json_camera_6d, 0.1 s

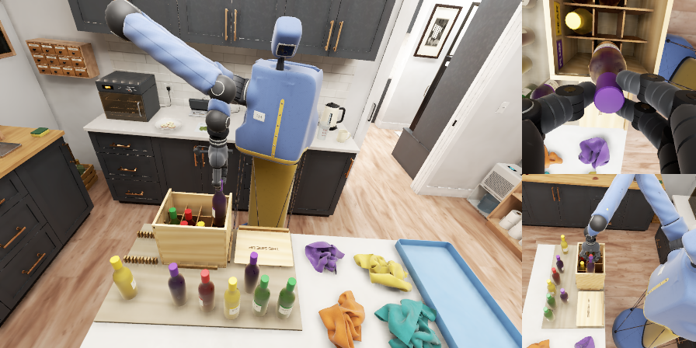R -164 34 929, -9 79 61, 0 -62 79, 16, tips 0 -23 176, 15 16 178, -15 15 178. Base. Camera 1016, 9 -80 -59
{"arm": {"position": [-0.164, 0.034, 0.929], "rotation": [-0.996, -0.071, -0.059, -0.003, -0.615, 0.788], "gripper": 0.016, "thumb": [0.000, -0.023, 0.176], "index": [0.015, 0.016, 0.178], "middle": [-0.015, 0.015, 0.178]}, "base": [0.000, 0.000, 0.000]}

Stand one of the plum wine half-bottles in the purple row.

{"arm": {"position": [-0.164, 0.037, 0.930], "rotation": [-0.996, -0.071, -0.059, -0.003, -0.614, 0.789], "gripper": 0.001, "thumb": [0.000, 0.007, 0.162], "index": [0.015, -0.007, 0.167], "middle": [-0.015, -0.009, 0.167]}, "base": [0.000, 0.000, 0.000]}
